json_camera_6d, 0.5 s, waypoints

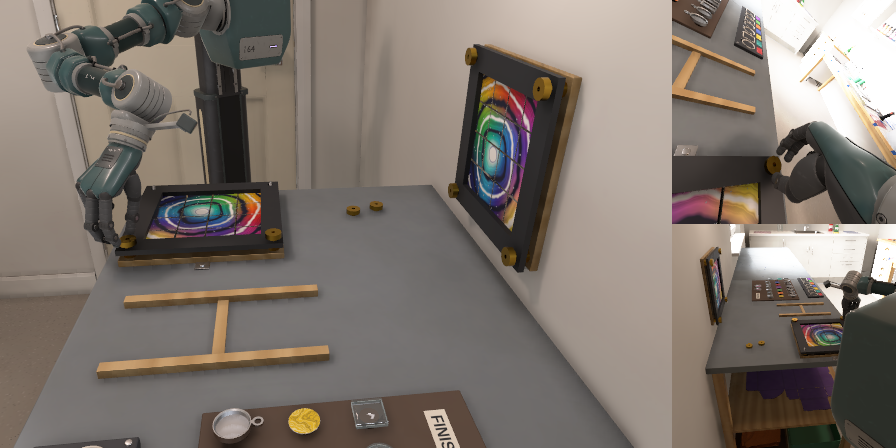R -347 13 831, -2 90 44, -39 40 -83, 24, tips 14 30 124, 24 70 125, 6 67 125, -10 40 62, -21 40 55. Base. Camera 452, 2 -89 -46
{"arm": {"position": [-0.347, 0.013, 0.831], "rotation": [0.922, 0.188, -0.338, -0.386, 0.401, -0.831], "gripper": 0.024, "thumb": [0.014, 0.030, 0.124], "index": [0.024, 0.070, 0.125], "middle": [0.006, 0.067, 0.125], "ring": [-0.010, 0.040, 0.062], "little": [-0.021, 0.040, 0.055]}, "base": [0.000, 0.000, 0.000]}

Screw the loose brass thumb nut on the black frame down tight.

{"arm": {"position": [-0.345, 0.014, 0.833], "rotation": [0.948, 0.156, -0.277, -0.317, 0.422, -0.849], "gripper": 0.048, "thumb": [0.015, 0.016, 0.124], "index": [0.024, 0.078, 0.125], "middle": [0.006, 0.078, 0.125], "ring": [-0.010, 0.040, 0.066], "little": [-0.021, 0.039, 0.059]}, "base": [0.000, 0.000, 0.001]}
